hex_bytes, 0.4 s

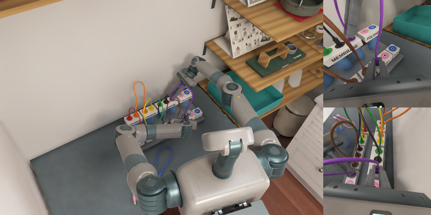R 117 1412 1212, -52 79 -31, -52 -1 85, 13. L 191 1488 1117, 9 60 79, 99 0 -11, 13. Base. Camera 1559, 3 78 62, 100 -3 0

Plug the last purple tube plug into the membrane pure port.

88D814726800800800FFF8BB7FC78C800800800FFF800800800
